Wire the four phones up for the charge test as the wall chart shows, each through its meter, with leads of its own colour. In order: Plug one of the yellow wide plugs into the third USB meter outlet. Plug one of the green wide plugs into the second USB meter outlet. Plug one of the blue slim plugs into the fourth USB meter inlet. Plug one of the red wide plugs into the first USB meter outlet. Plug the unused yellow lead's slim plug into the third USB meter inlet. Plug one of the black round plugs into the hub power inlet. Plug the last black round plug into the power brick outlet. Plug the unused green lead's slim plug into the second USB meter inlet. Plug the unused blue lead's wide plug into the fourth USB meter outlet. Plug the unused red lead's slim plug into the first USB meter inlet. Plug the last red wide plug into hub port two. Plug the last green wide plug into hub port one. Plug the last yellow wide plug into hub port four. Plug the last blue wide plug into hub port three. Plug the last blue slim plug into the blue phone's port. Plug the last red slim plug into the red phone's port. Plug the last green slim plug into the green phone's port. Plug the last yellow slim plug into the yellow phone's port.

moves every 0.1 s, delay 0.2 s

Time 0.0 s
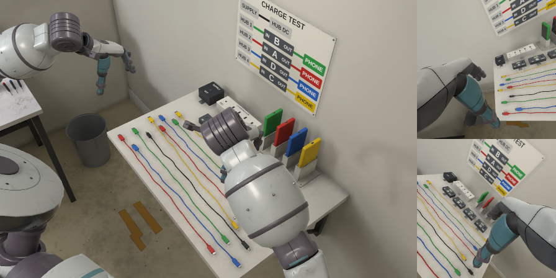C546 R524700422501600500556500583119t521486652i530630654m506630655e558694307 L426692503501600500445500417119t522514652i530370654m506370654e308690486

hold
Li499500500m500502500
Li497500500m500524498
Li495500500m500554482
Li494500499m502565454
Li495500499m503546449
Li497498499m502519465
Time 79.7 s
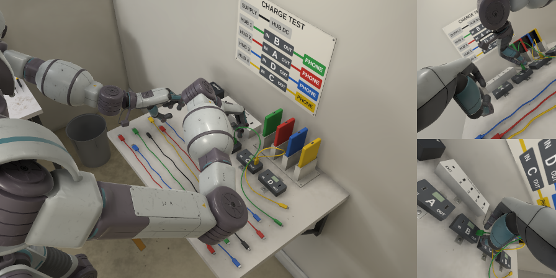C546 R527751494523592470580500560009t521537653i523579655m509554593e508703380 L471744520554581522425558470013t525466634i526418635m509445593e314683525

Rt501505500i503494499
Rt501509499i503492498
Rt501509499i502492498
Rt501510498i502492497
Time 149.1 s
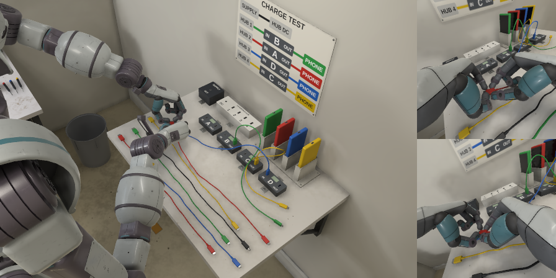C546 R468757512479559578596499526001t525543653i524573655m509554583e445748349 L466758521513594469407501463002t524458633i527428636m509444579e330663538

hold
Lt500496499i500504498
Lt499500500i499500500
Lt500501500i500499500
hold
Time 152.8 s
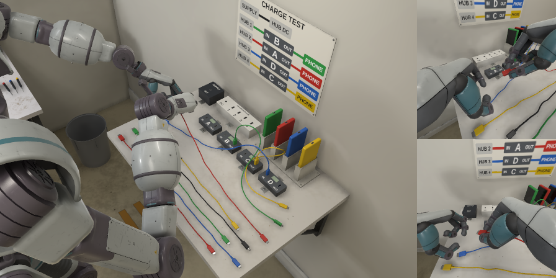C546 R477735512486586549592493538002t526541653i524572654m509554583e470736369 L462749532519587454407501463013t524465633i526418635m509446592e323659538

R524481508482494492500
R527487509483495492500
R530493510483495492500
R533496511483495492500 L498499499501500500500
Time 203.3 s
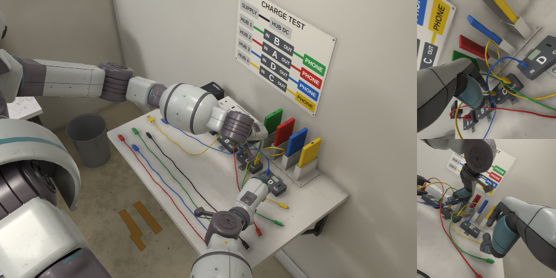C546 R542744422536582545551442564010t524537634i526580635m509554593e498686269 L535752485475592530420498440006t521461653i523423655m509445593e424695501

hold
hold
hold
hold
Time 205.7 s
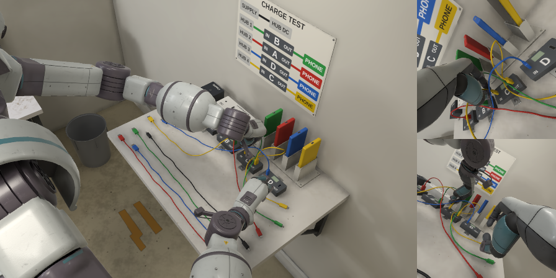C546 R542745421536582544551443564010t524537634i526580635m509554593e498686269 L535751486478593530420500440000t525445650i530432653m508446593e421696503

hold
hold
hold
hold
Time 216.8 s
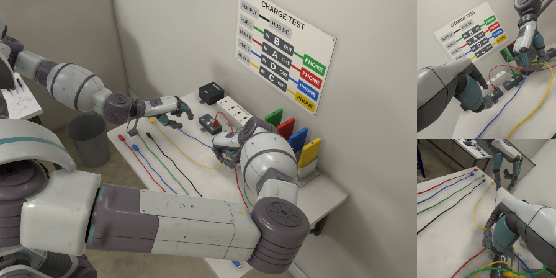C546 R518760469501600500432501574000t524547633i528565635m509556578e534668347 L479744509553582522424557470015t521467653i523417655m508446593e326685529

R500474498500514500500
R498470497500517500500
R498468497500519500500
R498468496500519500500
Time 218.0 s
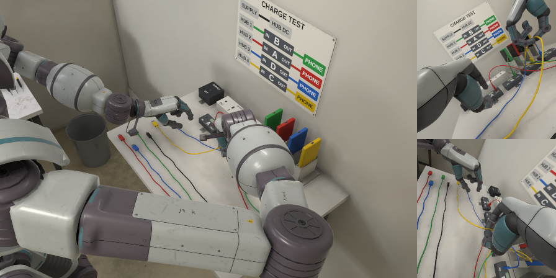C546 R515736463501600500492500600000t524548633i528565635m509556578e538651330 L479745509553582522424557470015t521467653i523417655m508446593e326685529

R494493489500520499500
R494493488500520499500
R494493488500519500500e498507495
R495493488500519500500e499505497
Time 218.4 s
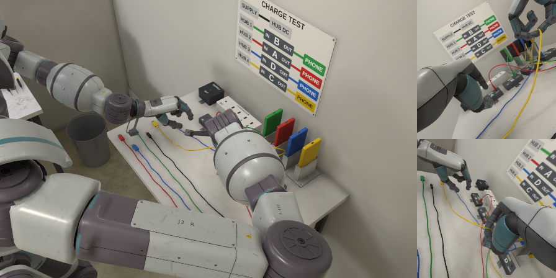C546 R513732458501600500524500597000t524549632i528564635m509556578e536656323 L479744509553582522424557470015t521467653i523417655m508446593e326685529

R495493489500520500500e499506500
R494493489499520499500e498507503
R494493489499520499500e498507505
R494493489499518499500e499506506
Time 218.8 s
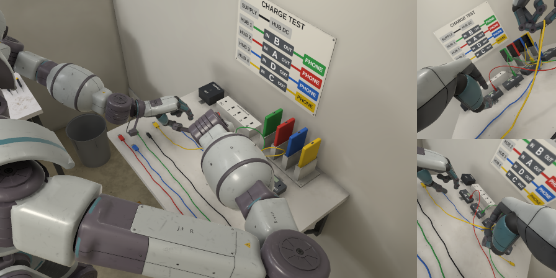C546 R511729454500600501550499586000t524549632i528564635m509556578e536658322 L479744509553582522424557470015t521467653i523417655m508446593e326685529

R496497493499512500500
L500500500
R500500500
hold
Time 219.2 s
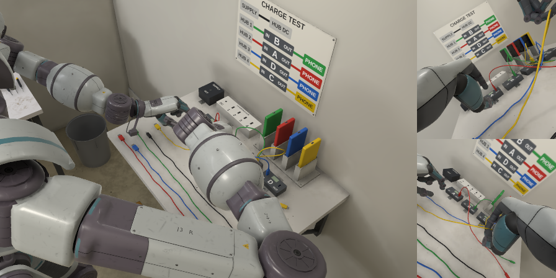C546 R509727450501600500567499574000t524549632i528564635m509556578e535660323 L479745509553582522424557470015t521467653i523417655m508446593e326685528

hold
hold
hold
R498495503
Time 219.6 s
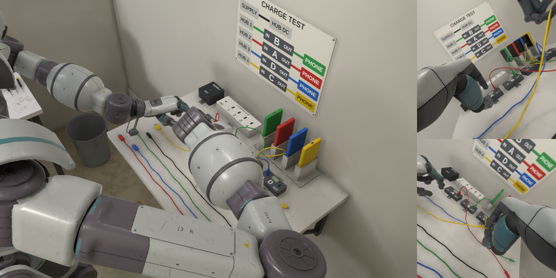C546 R509727450501600500567500574000t524549632i528564635m509556578e535660324 L479744509553582522424557470015t521467653i523417655m508446593e326685529

R496488505
R494482508
R493479509
R491477510e504490515
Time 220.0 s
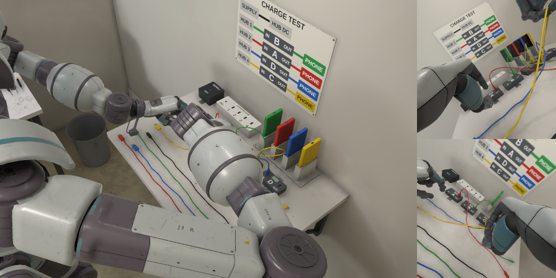C546 R508723452501600500567500574000t524549632i528564635m509556578e536659326 L479744509553582522424557470015t521467653i523417655m508446593e326685529

R489477508e504489515
R486482503
R483487497
R483492494
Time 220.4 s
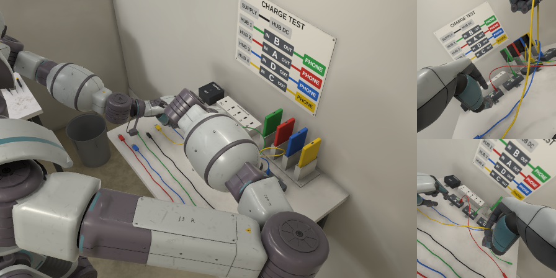C546 R503714455501600500567500574000t524549632i528564635m509556578e537655331 L479744509553582522424557470015t521467653i523417655m508446593e326685529

R487496494
R493499496
hold
hold
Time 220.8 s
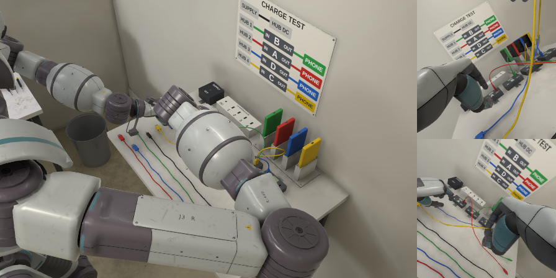C546 R498712452501600500567500574000t524549632i528564635m509556578e537656332 L479744509553582522424557470015t521467653i523417655m508446593e326685529

hold
hold
hold
R508498504
R516496509
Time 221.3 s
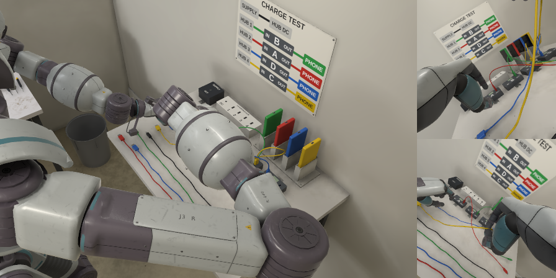C546 R498712453501600500567500574000t524549632i528564635m509556578e537656332 L479744509553582522424557470015t521467653i523417655m508446593e326685529

R524493513e502491501
R527492514e502490502
R529491515e502491502
R528492514e502493502
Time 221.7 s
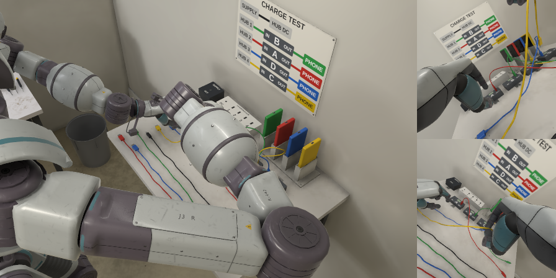C546 R503710455501600499567500574000t524549632i528564635m509556578e538654333 L479744509553582522424557470015t521467653i523417655m508446593e326685529

R526487514e502491504
R522482514e502489505
R515475513
R509472510
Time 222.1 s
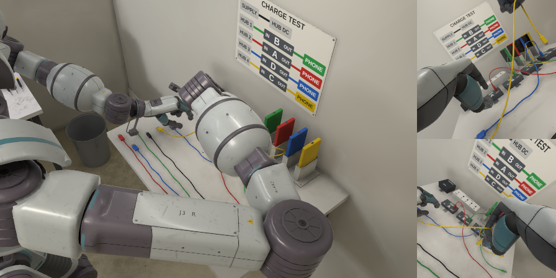C546 R515707461500600499567500574000t524549632i528564635m509556578e539650334 L479744509553582522424557470015t521467653i523417655m508446593e326685529

R505469508
R500469507
R491472505e502485510
R482479502e502487511
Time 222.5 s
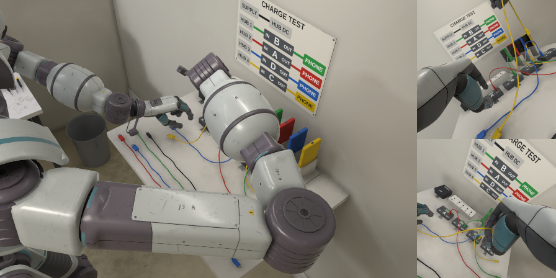C546 R519694466500600500567500574000t524549632i528564635m509556578e540644338 L479744509553582522424557470015t521467653i523417655m508446593e326685529

R478486500e501492509
R480492498e500497507
R488496498e500498504
R496500499
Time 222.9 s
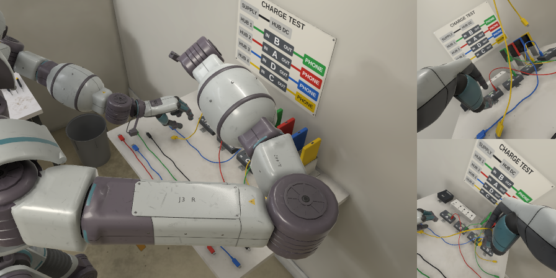C546 R512686467501600500567500574000t524549632i528564635m509556578e540640341 L479744509553582522424557470015t521467653i523417655m508446593e326685529

R500501500500500500500
L501499501500500499500
hold
hold
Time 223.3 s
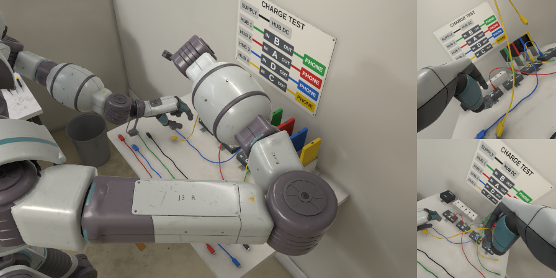C546 R511685467501600500567499574000t524549632i528564635m509556578e540640342 L479744509553582522424557470015t521467653i523417655m508446593e326685529

hold
hold
hold
R497504493500502500500
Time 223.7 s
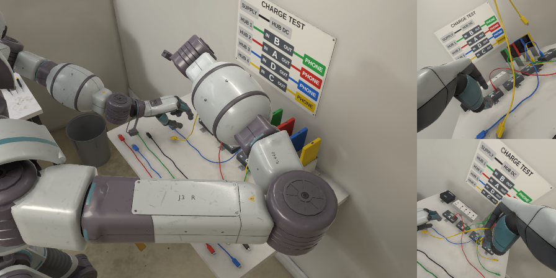C546 R510685467501600500567499574000t524549632i528564635m509556578e540640342 L479744509553582522424558470015t521467653i523417655m508446593e326685528

R493509485500504500500
R490514477500506500500
R489516473500507500500
R489519471500508500500
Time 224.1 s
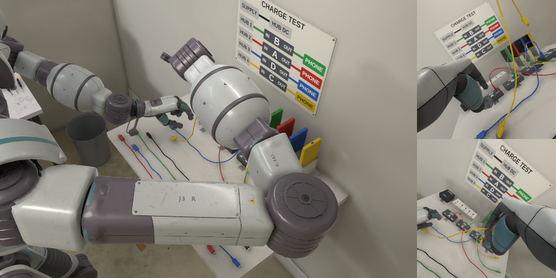C546 R509687464501600500569499572000t524549632i528564635m509556578e540641340 L479744509553582522424558470015t521467653i523417655m508446593e326685528

R489521472500508500500e498509486
R492525474499507500500e498509485
R495526478499504500500
R499530481499502500500
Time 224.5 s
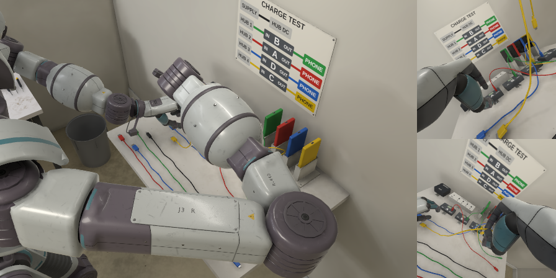C546 R505695453501600501577499564000t524549632i528564635m509556578e539646333 L479744509553582522424558470015t521467653i523417655m508446593e326685528

R503533484
R504534486
R505533487e495512483
R505533488e495510483
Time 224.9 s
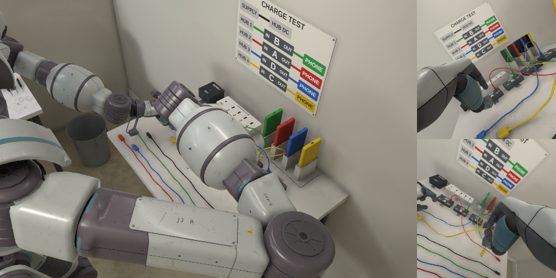C546 R504707445501600500579499561000t524549632i528564635m509556578e538652326 L479744509553582522424558470015t521467653i523417655m508446593e326685528

R505532489e495511484
R504527490e495510487
R503521492
R503511496
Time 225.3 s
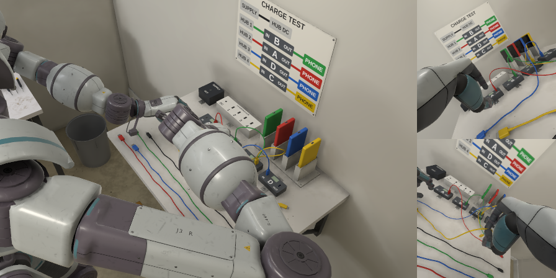C546 R506722439501600500579500561000t524549632i528564635m509556578e535658318 L479744509553582522424558470015t521467653i523417655m508446593e326685528

R501504499
hold
hold
hold
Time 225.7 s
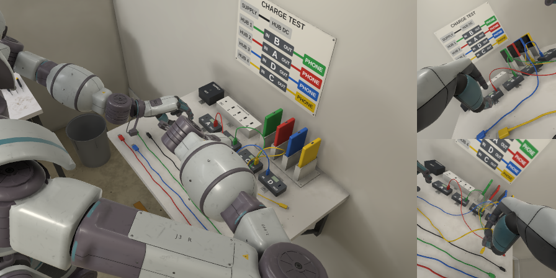C546 R507726437501600500579499561000t524549632i528564635m509556578e535659317 L479744509553582522424558470015t521467653i523417655m508446593e326685528

hold
hold
hold
hold
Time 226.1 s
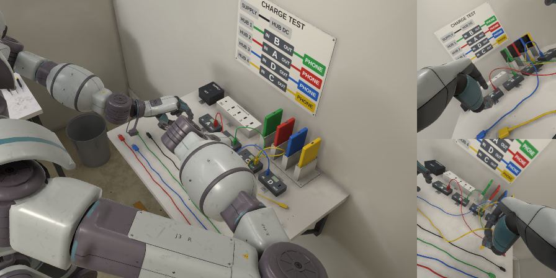C546 R507726438501600500579499561000t524549632i528564635m509556578e535659317 L479744509553582522424558470015t521467653i523417655m508446593e326685528

hold
hold
hold
hold
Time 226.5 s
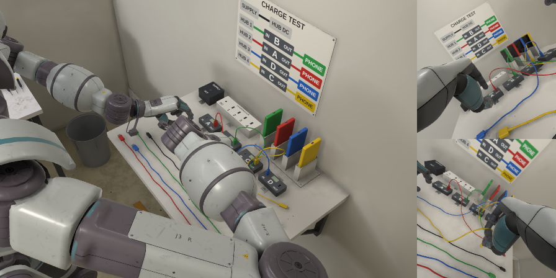C546 R507726438501600500579499561000t524549632i528564635m509556578e535659317 L479744509553582522424558470015t521467653i523417655m508446593e326685528

hold
hold
hold
hold
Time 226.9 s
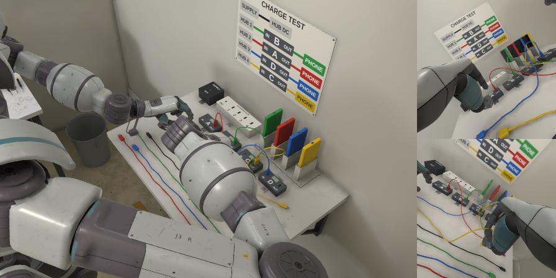C546 R507726438501600500579499561000t524549632i528564635m509556578e535659317 L479744509553582522424558470015t521467653i523417655m508446593e326685528

hold
R504502494
R508504487
R513506479
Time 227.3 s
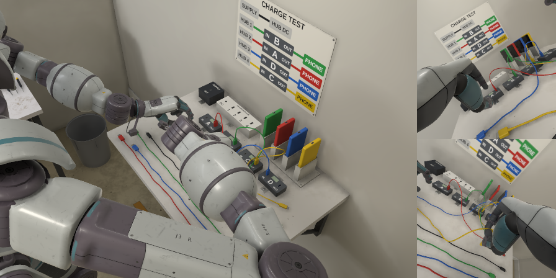C546 R507726438501600500579499561000t524549632i528564635m509556578e535659317 L479744509553582522424558470015t521467653i523417655m508446593e326685528

R516508475
R516515475e491495469
R512522481e492499477
R503528493e496508494
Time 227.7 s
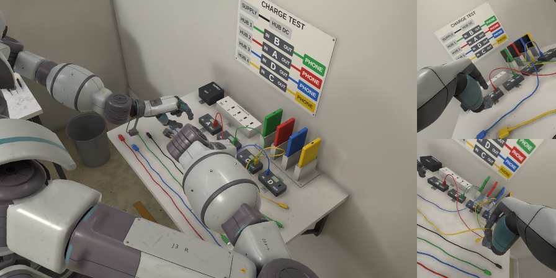C546 R512728430501600500579499561000t524549632i528564635m509556578e532658307 L479744509553582522424558470015t521467653i523417655m508446593e326685528

R496532505
R491532513
R490530516
R488529517
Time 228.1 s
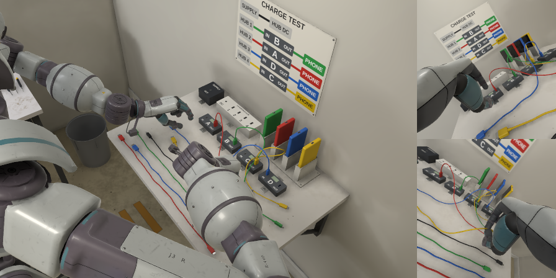C546 R514739426501600500579500561000t524549632i528564635m509556578e530660303 L479745508553582522424558470015t521467653i523417655m508446593e326685528

R487529517e500520525
R488528517e500518525
R489527518e498519524
R489530517e497521522
